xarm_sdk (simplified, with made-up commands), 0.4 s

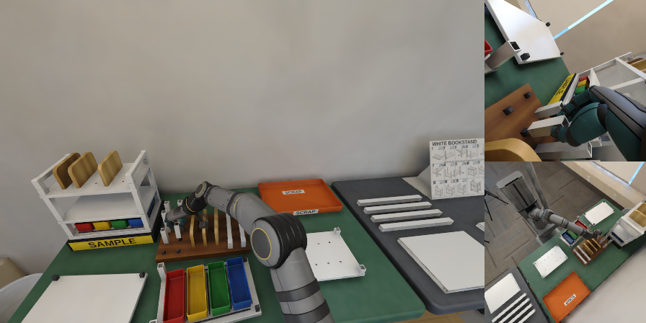R 564 329 853, 26 14 -96, -4 99 13, 13, tips 13 26 104, 17 51 105, 3 51 106. Base. Camera 30 149 1440, 85 -10 -52, -12 -99 0
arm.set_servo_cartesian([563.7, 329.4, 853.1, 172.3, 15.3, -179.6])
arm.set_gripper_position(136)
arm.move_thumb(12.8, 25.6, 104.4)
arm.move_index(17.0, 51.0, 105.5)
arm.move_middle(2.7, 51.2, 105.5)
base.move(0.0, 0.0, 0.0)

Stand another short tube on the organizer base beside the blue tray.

arm.set_servo_cartesian([518.5, 287.7, 929.0, 173.1, 15.3, -177.7])
arm.set_gripper_position(0)
arm.move_thumb(14.0, 42.5, 98.5)
arm.move_index(17.0, 40.2, 101.5)
arm.move_middle(3.3, 46.3, 103.5)
base.move(0.3, 0.1, 0.0)
